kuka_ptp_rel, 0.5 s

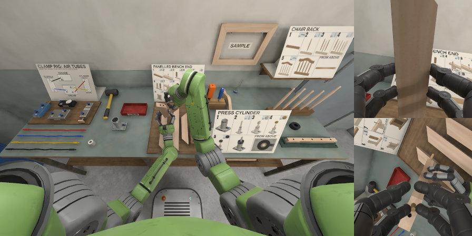R joints -22 6 50 89 133 143 -63, 551 34 312, 46 34 -82, -68 -46 -58, 4, tips 18 -10 146, 18 10 146, -18 11 147, -18 -11 147. L joints -32 -12 11 84 48 53 18, 577 79 179, 96 15 25, 12 -99 12, 37, tips 18 26 145, 18 -27 146, -18 -27 146, -18 26 146. Torso joints 755. Base. Head 0 54. Camera 107 1 772, 59 0 -81, 0 -100 0

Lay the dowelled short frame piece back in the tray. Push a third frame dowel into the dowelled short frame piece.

R: PTP_REL {A1 -0.48, A2 0.15, A3 -0.79, A4 0.24, A5 0.33, A6 -0.86, A7 0.87}
R: SET_middle({middle_x 0.0, middle_y -1.0, middle_z -0.2})
L: PTP_REL {A1 0.03, A2 0.14, A3 -0.04, A4 -0.14, A5 -0.04, A6 -0.01, A7 0.07}
L: GRIP(22.2)
